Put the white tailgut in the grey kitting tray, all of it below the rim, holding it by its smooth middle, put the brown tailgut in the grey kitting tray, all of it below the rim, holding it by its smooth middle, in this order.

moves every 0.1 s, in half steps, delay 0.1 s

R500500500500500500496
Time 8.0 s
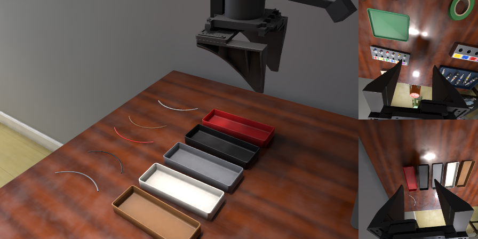C535 R530566365501600498447499415075 L424572257502600499448500415075

R494504508
R481510522500498500494
R465520539502496502500
R449526555504494504492
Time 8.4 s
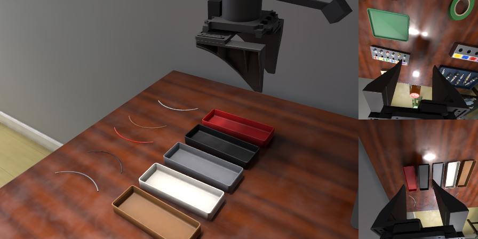C535 R527568367502600498448499414065 L424572257502600499448500415075

R438532568504494504500
R430538578504492504493
R428542586506492504500
R428542586506492504492
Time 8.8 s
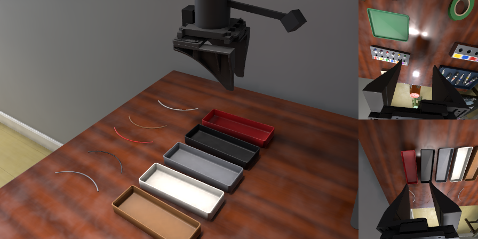C535 R516574380500600500452500412050 L424572257502600499448500415075

R428542586506492502500
R426544586504492502494
R428546584504492502500
R432548582506492502500
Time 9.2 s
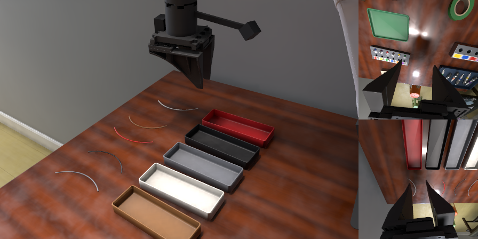C535 R502582395498600502456501410036 L424572257502600499448500415075

R440548573504492502500
R452548561
R467546545502498500500
R481544530
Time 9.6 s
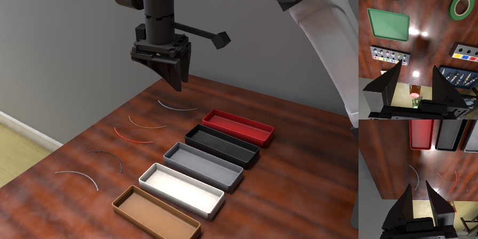C535 R493590405497600503459502409036 L424572257502600499448500415075

R488534518
R492524514
R496518510
hold
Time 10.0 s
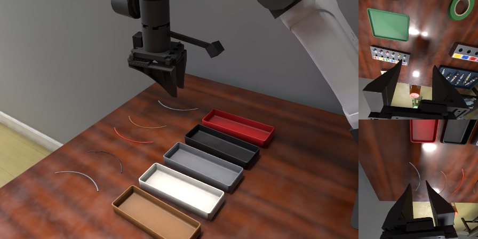C535 R491593406497600504459502409036 L424572257502600499448500415075

hold
R500512506500500498496
R496526506
R492540506500504496496
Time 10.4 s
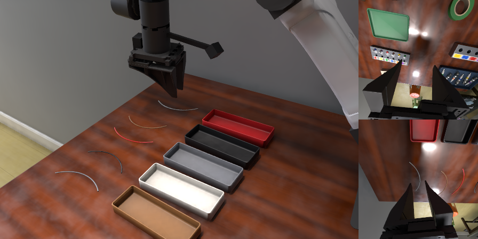C535 R491595406497600503459502409032 L424572257502600499448500415075

R490546504498508494500
R492548500496510490496
R488540500498508492500
R488530498500506494500
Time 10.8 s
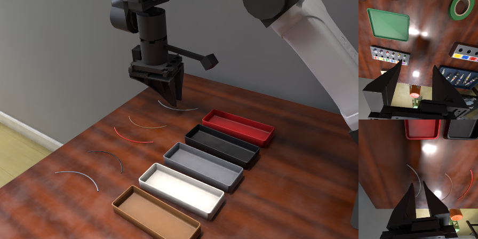C535 R490602407501600501455502411024 L424572257502600499448500415075

R490520498500504496500
R492518500
R496518502
R498520500
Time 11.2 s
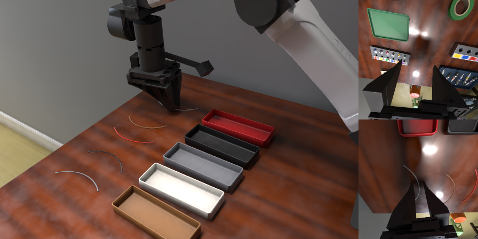C535 R489604406502600501453502412024 L424572257502600499448500415075

R496520500
R498526500
R500530498
R500532498
R500536498
R500538498
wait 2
R500538498500502496476
hold
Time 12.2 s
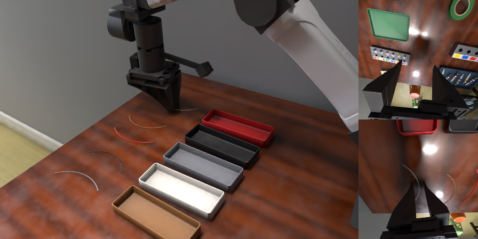C535 R488605407502600501453502411024 L424572257502600499448500415075

hold
hold
R504528504
R504508504
R504480502
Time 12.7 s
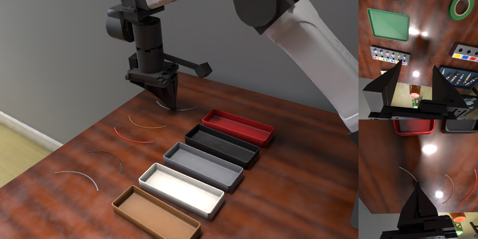C535 R488604406502600501453502412000 L424572257502600499448500415075

R504444502504500500500
R504422488504502500500
R513414462502506500500
R516420430504510500500
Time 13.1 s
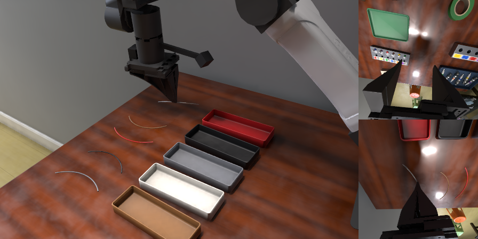C535 R490595402505600499452501412000 L424572257502600499448500415075

R518442402506512502500
R527470383504512500500
R533490377502514500500
R533498381502516498500
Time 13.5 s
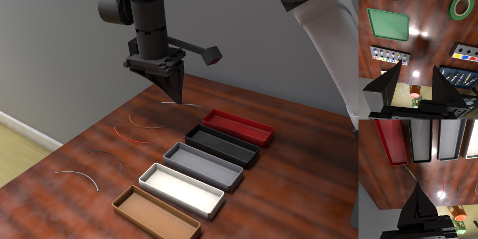C535 R494589382503600500445502416000 L424572257502600499448500415075

R533498379504516498500
R529498385504512500500
R525500395502510502500
R516508424
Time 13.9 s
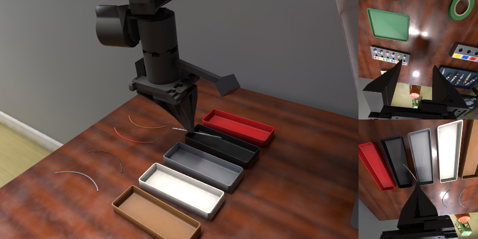C535 R499590361504600500439503421000 L424572257502600499448500415075

R511518456
R507522478
R504516490
hold
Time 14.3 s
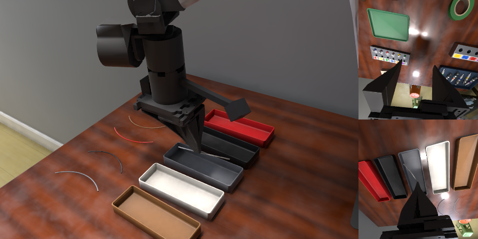C535 R500593355505600500438503422000 L424572257502600499448500415075

hold
hold
R502508498502504502500
R504518498502506502500
R504526498502506502500
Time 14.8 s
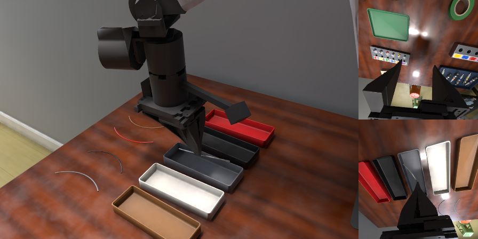C535 R501595355505600501437503422000 L424572257502600499448500415075

R504528498
R504528500500504502500
R504528500
R506526504
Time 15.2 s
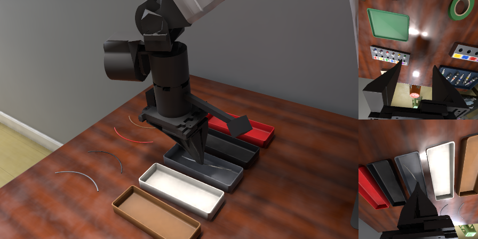C535 R501600355504600501435503424000 L424572257502600499448500415075

R508524506
R508522508
R506518506
R506514504500500498500
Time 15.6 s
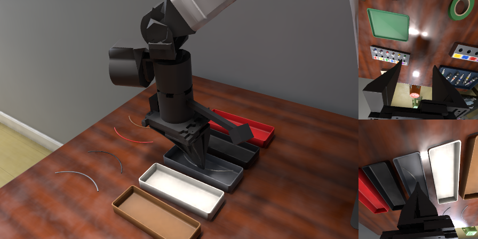C535 R502603356503600501435503424000 L424572257502600499448500415075

hold
R506510502
hold
R506510502500500498510
R506510502500500498508
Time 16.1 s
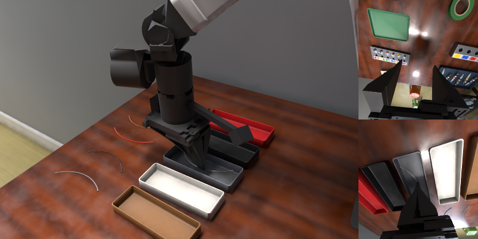C535 R502603356503600501434503424000 L424572257502600499448500415075

hold
hold
hold
hold
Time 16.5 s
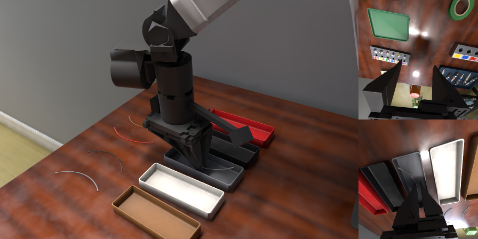C535 R502603356503600501434502424006 L424572257502600499448500415075

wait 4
R504512502
R504516504
R504520504
R504522502
hold
R506520504500500496503
R506520504500500496503
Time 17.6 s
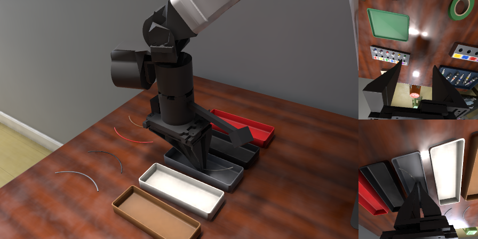C535 R502604356502600501434503425006 L424572257502600499448500415075

R504520502500500496503
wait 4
R506522502500500496503
R506522502500500496503
R506522504500500496495
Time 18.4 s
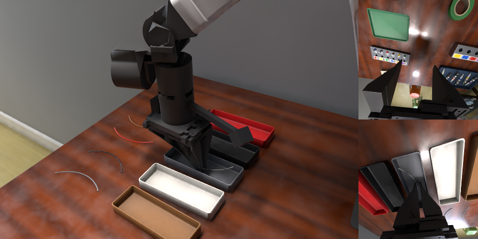C535 R502604356502600501434502425011 L424572257502600499448500415075

hold
R506520502
R506520502500500496507
hold
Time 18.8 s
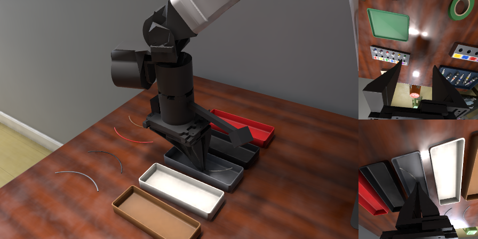C535 R502604356502600501434502425002 L424572257502600499448500415075

hold
hold
hold
hold
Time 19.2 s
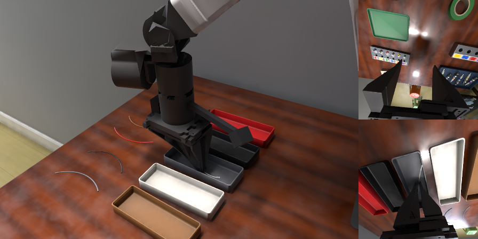C535 R502604356502600501434502425007 L424572257502600499448500415075

hold
hold
hold
R506498500
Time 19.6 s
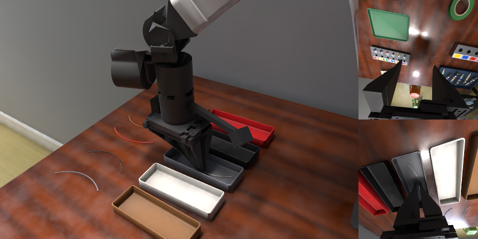C535 R502604356502600501434502425007 L424572257502600499448500415075

R504474500
R502442508500498498500
R488418520502494504506
R459424545506486510500
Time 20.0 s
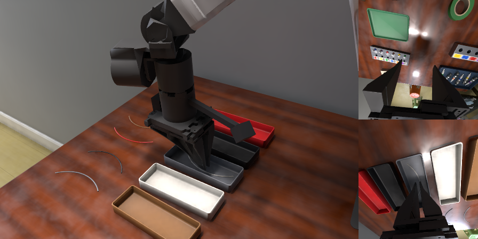C535 R503599356506600500435504424007 L424572257502600499448500415075

R432448574506480514516
R418476596508476512500
R419498602506476508512
R424508598506476506500
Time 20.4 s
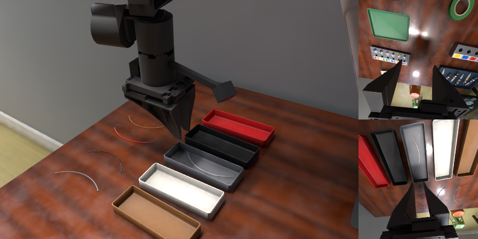C535 R490589369497600504445501417034 L424572257502600499448500415075

R424510598506476506500
R428508590504480504500
R438510578502486502500
R461520555500492500500
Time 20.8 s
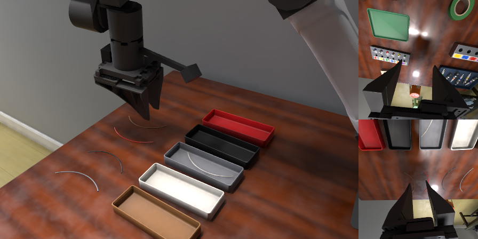C535 R476590386491599507457502410035 L424572257502600499448500415075

R483530530
R496528512498498498500
R498520504
hold
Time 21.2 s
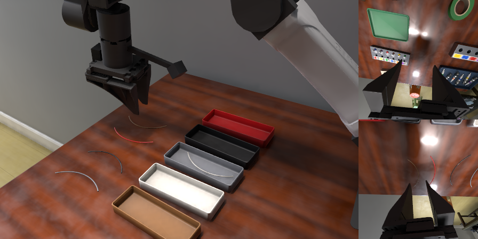C535 R472593391491599507459503409035 L424572257502600499448500415075

R500516502
hold
hold
R500526500496504496496
